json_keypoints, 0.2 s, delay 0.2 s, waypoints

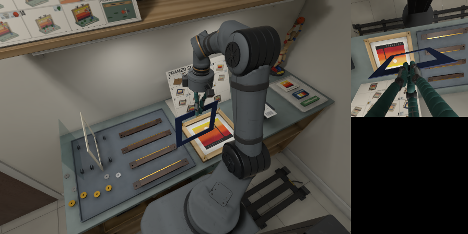R 424 -178 250, -13 2 -99, -57 82 9, 7. Base. Head -26 50. Camera 9 135 826, 58 -28 -77, -43 -90 0
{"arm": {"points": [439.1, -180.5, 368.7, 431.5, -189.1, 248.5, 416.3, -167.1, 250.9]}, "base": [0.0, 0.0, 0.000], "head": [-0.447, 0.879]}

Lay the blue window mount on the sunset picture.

{"arm": {"points": [461.8, -284.0, 354.8, 426.3, -287.4, 239.8, 418.6, -268.8, 243.4]}, "base": [0.0, -0.2, 0.000], "head": [-0.433, 0.881]}
